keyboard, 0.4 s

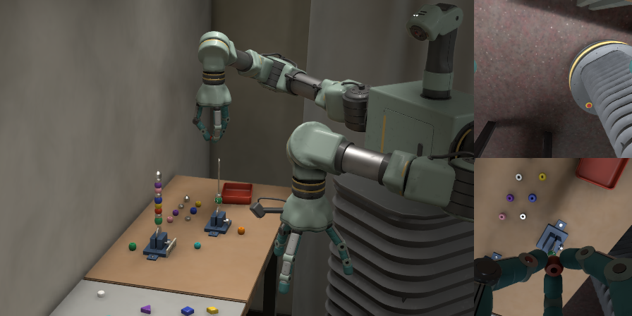R -50 608 1875, 0 100 0, 97 0 -25, 14, tips 0 -14 146, 14 8 146, -13 7 146. L 139 641 1202, 0 100 0, -51 0 86, 142, tips 0 82 147, 71 -41 147, -71 -41 147. Base. Camera 844, 1 34 94, 100 -2 0

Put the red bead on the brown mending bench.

R> a16 f65 w63 x13 index -2 -1 -1
